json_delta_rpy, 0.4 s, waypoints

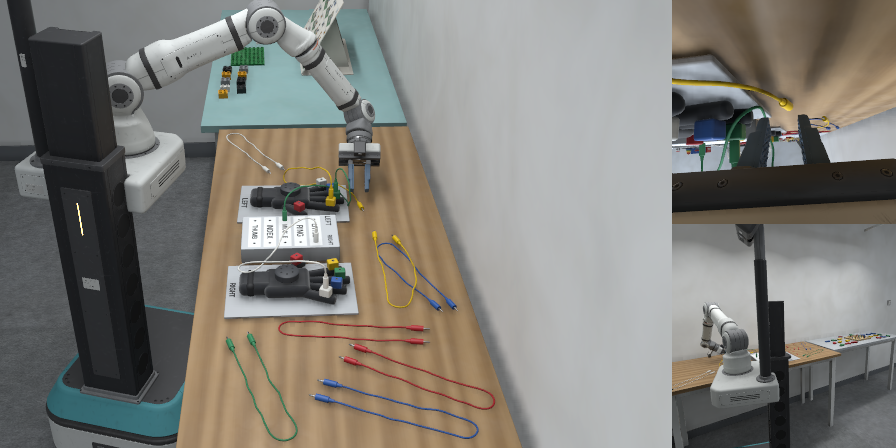R 165 -603 42, -79 -20 -58, 24 -97 0, 28. Base. Camera -1698 -1009 1051, 84 21 -51, 25 -97 1

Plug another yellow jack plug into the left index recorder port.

{"arm": {"position": {"x": -30.3, "y": -8.9, "z": -25.6}, "rotation": {"roll": -0.1, "pitch": 0.0, "yaw": -0.4}}, "base": {"forward": 0.1, "left": 0.0, "turn_left": 0.0}}
